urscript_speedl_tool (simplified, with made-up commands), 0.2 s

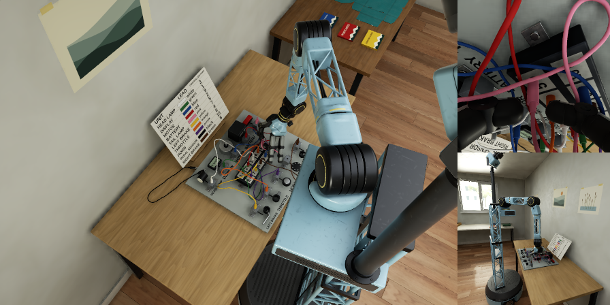R 175 1580 1035, -46 87 -20, 40 0 -92, 21, tips 0 -22 158, 30 125 157, 0 22 160, -30 123 159. Base. Camera 1657, 0 85 53, 100 0 0

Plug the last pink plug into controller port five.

speedl(in_tool([0.007, -0.002, -0.003, 0.00, 0.00, 0.00]), a=5)
rq_move(229)
set_thumb([0.000, 0.019, -0.001])
set_index([0.000, 0.000, 0.000])
set_middle([0.000, -0.019, 0.000])
set_ring([0.000, 0.000, 0.000])
set_base([0.000, 0.000, 0.00])
